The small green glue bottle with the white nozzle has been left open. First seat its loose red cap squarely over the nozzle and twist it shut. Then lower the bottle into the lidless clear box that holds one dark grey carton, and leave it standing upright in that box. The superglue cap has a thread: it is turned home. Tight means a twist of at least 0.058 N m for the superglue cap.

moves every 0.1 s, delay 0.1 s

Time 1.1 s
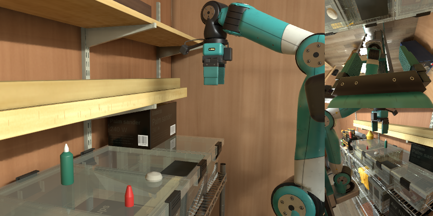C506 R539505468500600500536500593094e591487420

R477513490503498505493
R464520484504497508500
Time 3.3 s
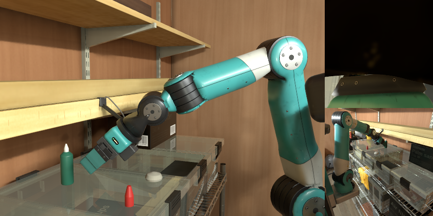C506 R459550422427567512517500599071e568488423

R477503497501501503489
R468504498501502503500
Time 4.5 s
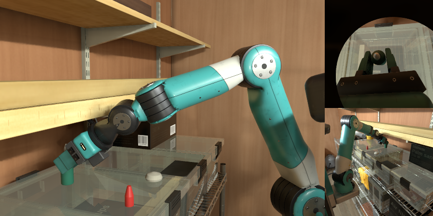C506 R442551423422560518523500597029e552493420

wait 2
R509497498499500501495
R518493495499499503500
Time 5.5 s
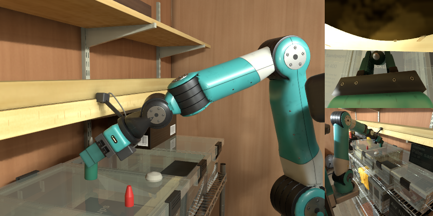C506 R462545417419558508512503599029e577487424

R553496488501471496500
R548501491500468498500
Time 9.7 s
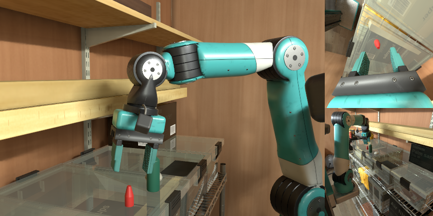C506 R485546393487599495408486462054e565489419

R499507499504482492500
R499504499502490496500
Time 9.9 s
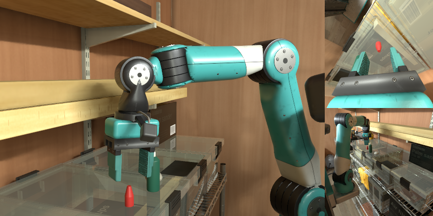C506 R484548392498600499418497443054e559491417

R500502499
hold
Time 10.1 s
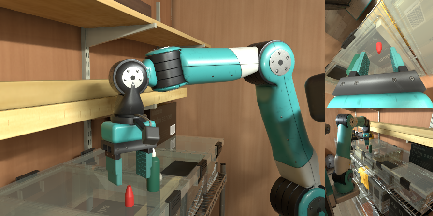C506 R484549392500600500422500437054e558491416

hold
R500512501500501500494
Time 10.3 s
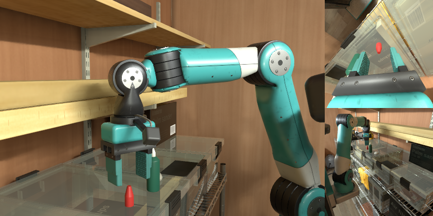C506 R484549392500600500422500438054e558491416

R500524501500501500482
R499529501
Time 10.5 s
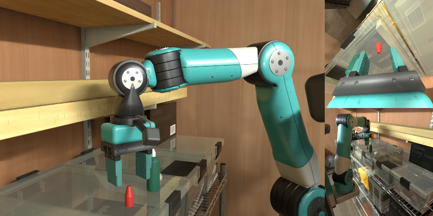C506 R484552392500600500422500438040e557491416

R500526500
R500515501
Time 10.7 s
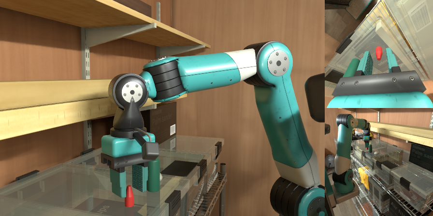C506 R484558392500600500421500438036e556492416

hold
R500500500
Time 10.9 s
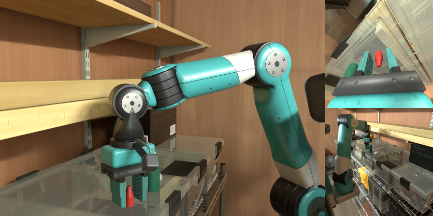C506 R484561392500600500421500438036e556492416

R500500499500500500464
hold
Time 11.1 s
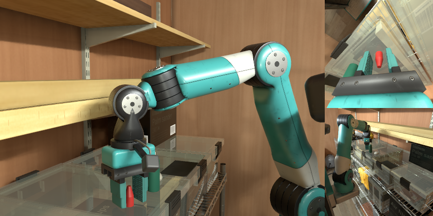C506 R484561392500600500421500438036e556492416

hold
hold
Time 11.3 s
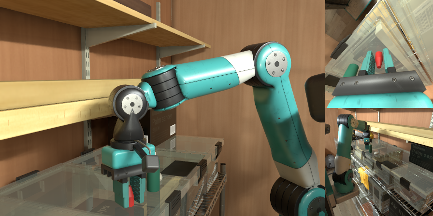C506 R484561392500600500421500438017e556492416

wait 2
R504488500500494500500
R509476500500488500500
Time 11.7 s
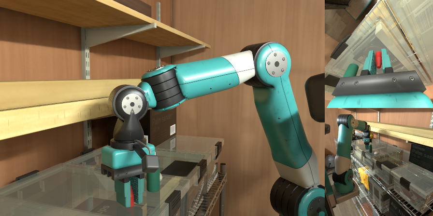C506 R484561392500600500422500438017e557492416

R515462502500482501500
R517457506500478500500
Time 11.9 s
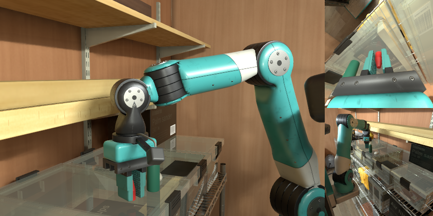C506 R487555392500600500429500430017e561490417

R519452515500471500500
R517457524500468500500
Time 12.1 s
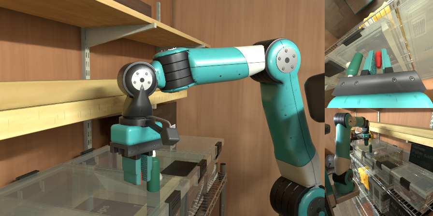C506 R490545394500600500442499419017e566489419

R514469535500468500500
R509484539501472500500
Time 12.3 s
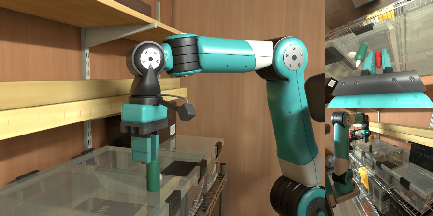C506 R494536399499600499463499407017e570488422

R504498534501480499500
R502503524501487499500
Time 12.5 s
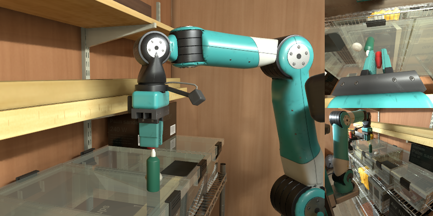C506 R495534408499600500481500402017e572487423

R501505513
R501503504500498500500
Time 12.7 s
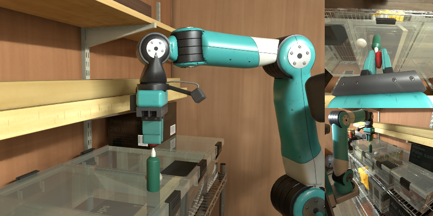C506 R495535412500600500488500401017e573487424

hold
R499500500
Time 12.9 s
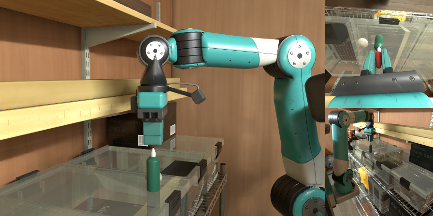C506 R496536412500600500488500401017e573487424

hold
hold
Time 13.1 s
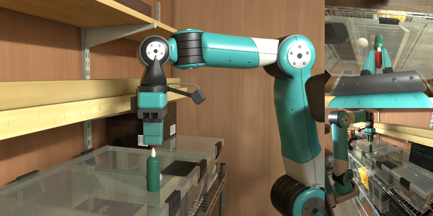C506 R496536412500600500488500401017e573487424

R500502500
R500504500
R500505500
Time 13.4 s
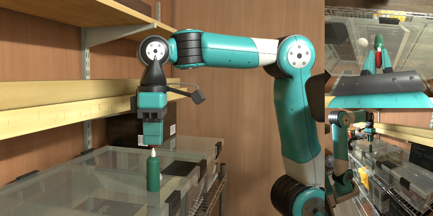C506 R496536412500600500488500401017e573487424

R500505500
R500506499
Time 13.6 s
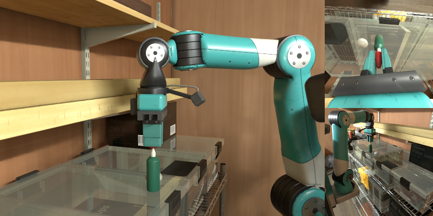C506 R496537412500600500488500401017e573487424

R500506499
R500506500
